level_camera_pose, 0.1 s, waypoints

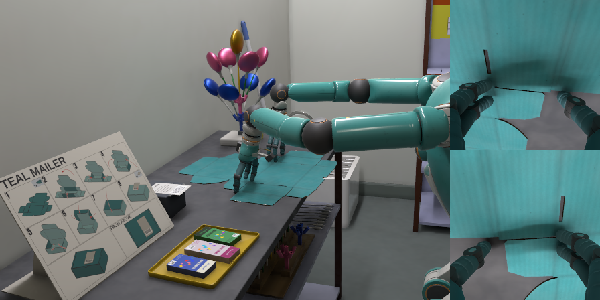R 165 575 1885, -7 100 -2, -44 -4 -90, 85, tips 0 -54 145, 12 48 146, -12 50 147. L 25 573 1592, -21 96 17, -44 6 -89, 84, tips 0 51 145, 12 -51 147, -12 -50 147. Base. Camera 593, -2 28 96, 100 6 0
R541644721493600498456496410085t500500500i500500500m500500500 L506643648479596517456506411084t500500500i500500500m500500500 B500500500

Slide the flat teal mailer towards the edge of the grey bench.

R546646715495600499456497410087t500502500i500507501 L513643639479596517456506411084i500501501
